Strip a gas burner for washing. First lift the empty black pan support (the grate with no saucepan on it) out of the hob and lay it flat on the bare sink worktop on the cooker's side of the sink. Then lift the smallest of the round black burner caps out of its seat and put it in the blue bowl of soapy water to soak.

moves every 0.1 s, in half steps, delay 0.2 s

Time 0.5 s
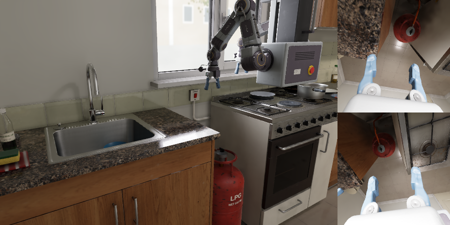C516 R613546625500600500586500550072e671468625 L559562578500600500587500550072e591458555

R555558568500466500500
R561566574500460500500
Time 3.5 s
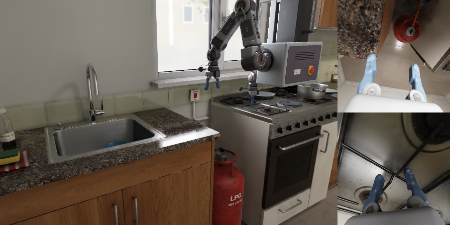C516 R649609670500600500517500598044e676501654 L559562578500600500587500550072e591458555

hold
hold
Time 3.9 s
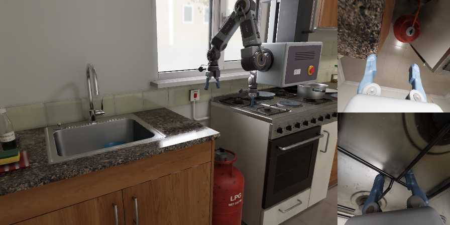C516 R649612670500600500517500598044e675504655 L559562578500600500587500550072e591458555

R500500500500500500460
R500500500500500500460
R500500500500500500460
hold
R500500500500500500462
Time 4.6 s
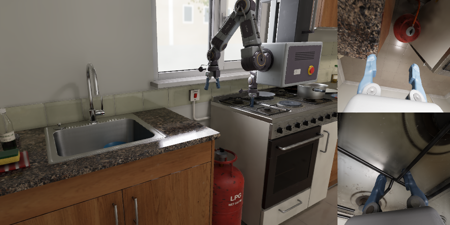C516 R649612670500600500517500598030e675504655 L559562578500600500587500550072e591458555

hold
hold
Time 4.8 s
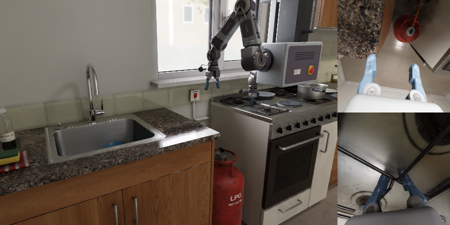C516 R649612669500600500517500598021e675504655 L559562577500600500587500550072e591458555

hold
R501490502
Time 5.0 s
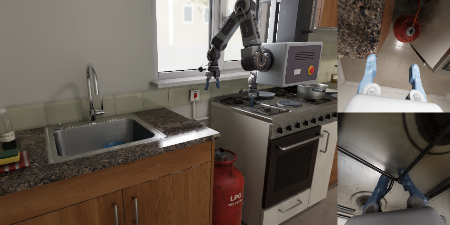C516 R649612669500600500517500598021e675504655 L559562578500600500587500550072e591458555

R501474502
R490452494
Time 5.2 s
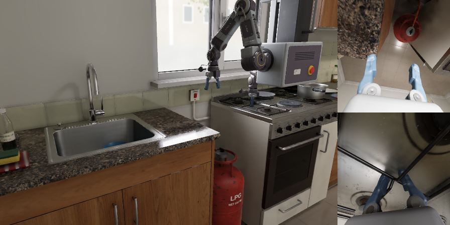C516 R649612669500600500517500598020e675504655 L559562578500600500587500550072e591458555

R474428482
R448420463
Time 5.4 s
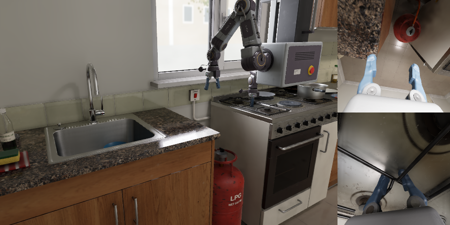C516 R649612669500600500517500598020e676504655 L559562577500600500587500550072e591458555

R423432443
R403452428
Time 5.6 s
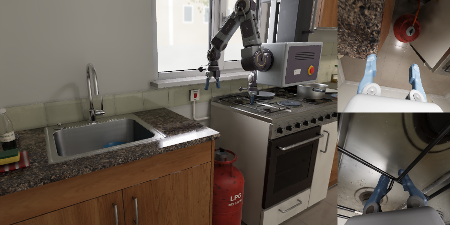C516 R648607669500600500518500598020e676500654 L559562578500600500587500550072e591458555

R391474417
R388486413
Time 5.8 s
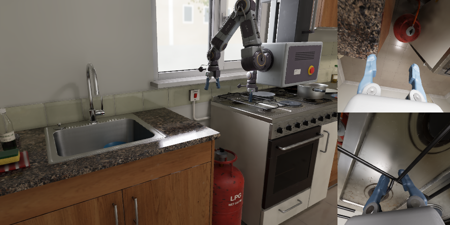C516 R643601665500600500518500598020e674495651 L559562578500600500587500550072e591458555

R387492411
R386494412
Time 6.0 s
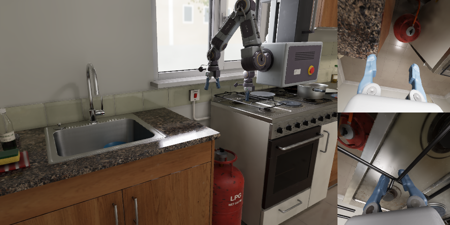C516 R635599659500600500518500598020e669494648 L559562577500600500587500550072e591458555

R386496412
R388496413
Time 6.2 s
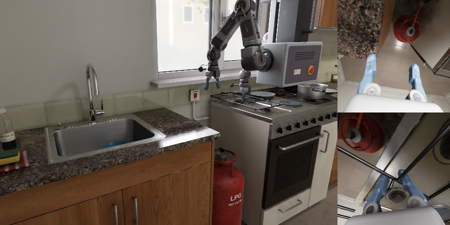C516 R626598652500600500518500598020e662495644 L559562577500600500587500550072e591458555

R394496418e436540450
R407494429e450546462
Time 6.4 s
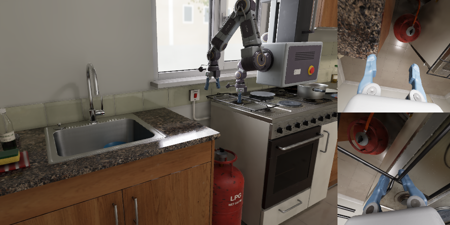C516 R617598645500600500518500598020e656497640 L559562577500600500587500550072e591458555

R425494442e463544473
R452496462
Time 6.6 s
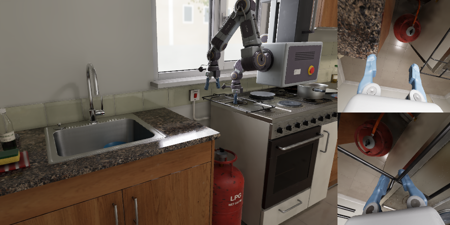C516 R608598638501600500518500598020e650500635 L559562577500600500587500550072e591458555

R473496479498500501500
hold
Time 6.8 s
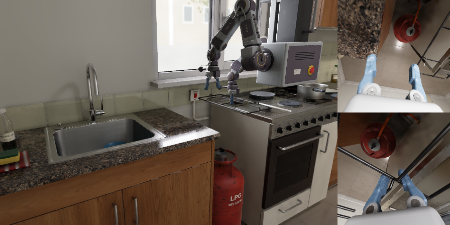C516 R601598633500600501518499598020e647504633 L559562577500600500587500550072e591458555

hold
hold
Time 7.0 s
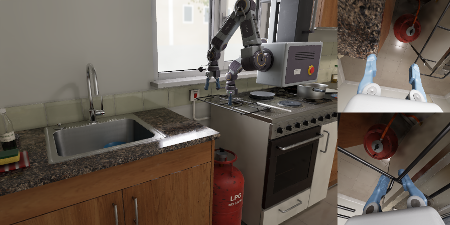C516 R598598631500600500517500598020e645506632 L559562577500600500587500550072e591458555

hold
B500502500
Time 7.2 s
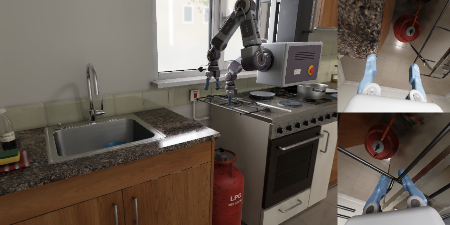C516 R598598630500600500518500598020e645506631 L559562577500600500587500550072e591458555

B500508500
B501518500
B502528500
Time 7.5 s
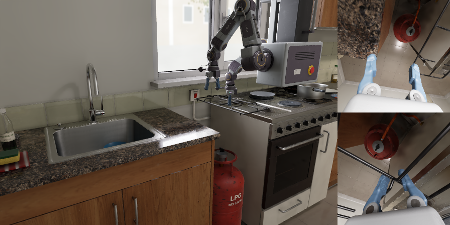C516 R598598630500600500518500598020e645506631 L559562577500600500587500550072e591458555

B502537500
B502546500
